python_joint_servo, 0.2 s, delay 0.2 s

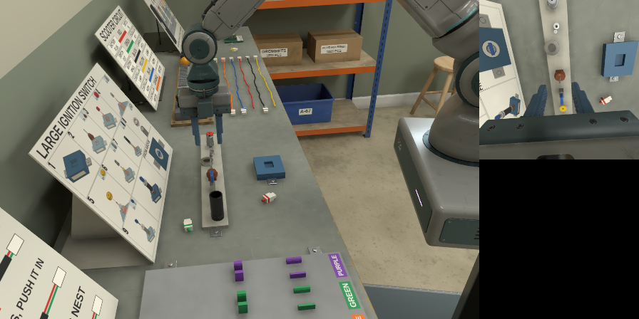R joints 14 42 18 94 -17 47 -92, 614 -8 117, 1 -1 -100, -97 -24 0, 40. Torso joints 563. Base. Camera 404 759 567, 15 -83 -54, -99 -15 -4
arm.servo_j([0.236, 0.732, 0.319, 1.636, -0.300, 0.817, -1.597])
arm.gripper.move(0.040)
torso.move(0.563)
base.move(0.000, 0.000, 0.000)

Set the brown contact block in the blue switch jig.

arm.servo_j([0.198, 0.854, 0.283, 1.650, -0.342, 0.689, -1.559])
